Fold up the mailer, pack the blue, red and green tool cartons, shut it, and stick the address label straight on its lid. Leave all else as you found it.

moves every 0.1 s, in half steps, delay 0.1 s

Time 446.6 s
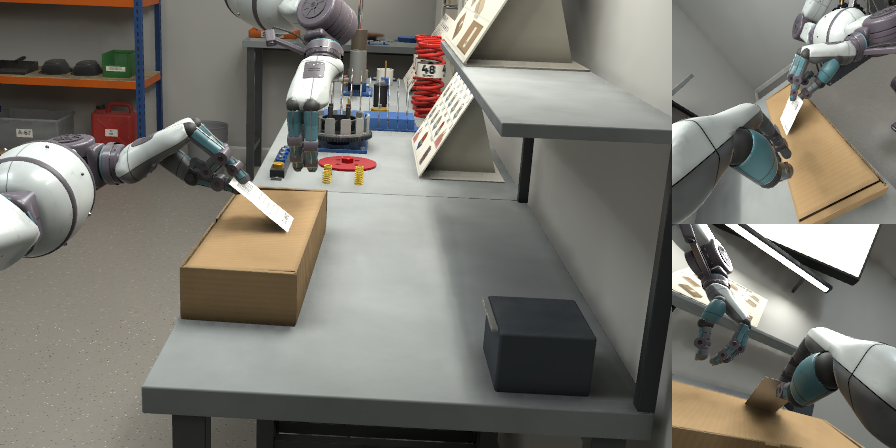C517 R461583583587550498548416476000t521550653i525566655m509554584e392579474 L486583616500600500508500600007t522456653i530428654m506428655e414503718

R516466501e514484500
R514470500
R510480499
hold
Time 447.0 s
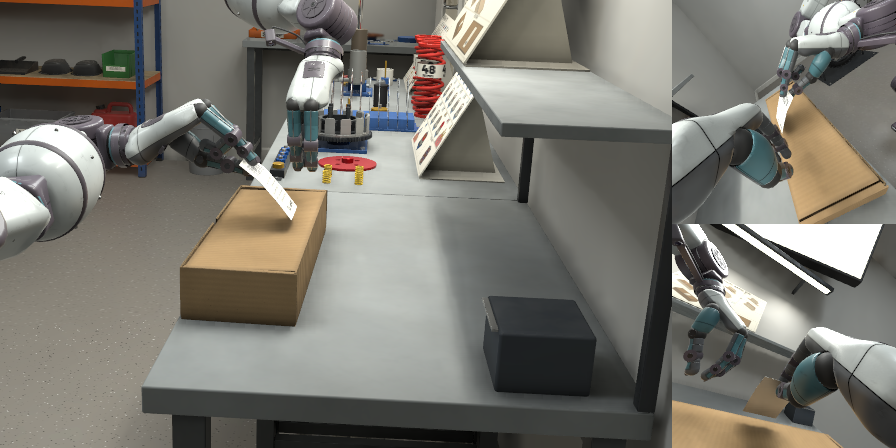C517 R465576583587550499548416476000t521550653i525566655m509554584e395576474 L486583616500600500508500600007t522456653i530428654m506428655e414503718

hold
R502512501
R504522500
R506526502
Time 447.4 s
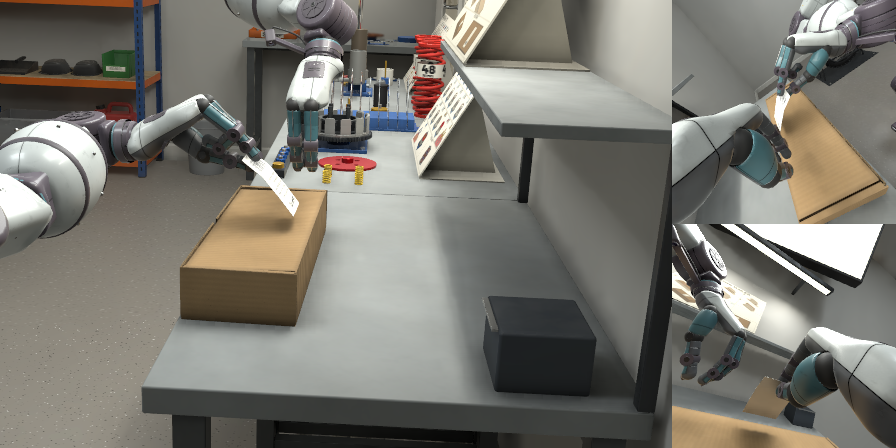C517 R465575583587550498548416476000t521550653i525566655m509554584e395576474 L486583616500600500508500600007t522456653i530428654m506428655e414503718

R504524500
R502522501e499502502
R500520500
R494516501
